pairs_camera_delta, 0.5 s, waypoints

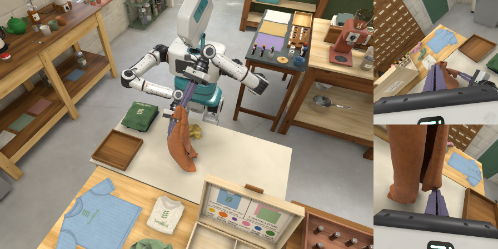R -100 85 1351, -20 98 0, -97 -20 -12, 3. L -15 -96 1095, -42 89 16, -59 -41 70, 3. Base. Camera 2018, 0 -64 -76

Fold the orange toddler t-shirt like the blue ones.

R: position x=-38 y=-58 z=-41 rotation rx=+4.6 ry=-16.1 rz=+0.1 grip=+1 | L: position x=+28 y=-12 z=-27 rotation rx=-5.1 ry=+9.9 rz=+0.1 grip=+2 | base forward=+0 left=+0 turn_left=+0.0
